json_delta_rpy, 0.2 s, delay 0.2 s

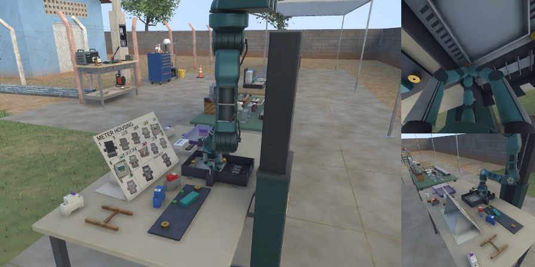R 164 -143 54, -12 0 -99, -86 -51 10, 1, tips 0 -7 152, 8 5 152, -8 5 152. Base. Camera -185 959 646, 34 -88 -34, -93 -36 0

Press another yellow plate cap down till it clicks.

{"arm": {"position": {"x": 0.0, "y": 0.3, "z": 0.6}, "grip": 0.00, "thumb": {"thumb_x": 0.0, "thumb_y": 1.1, "thumb_z": -0.2}, "index": {"index_x": -2.5, "index_y": -1.1, "index_z": -0.6}, "middle": {"middle_x": 2.5, "middle_y": -1.1, "middle_z": -0.6}}}
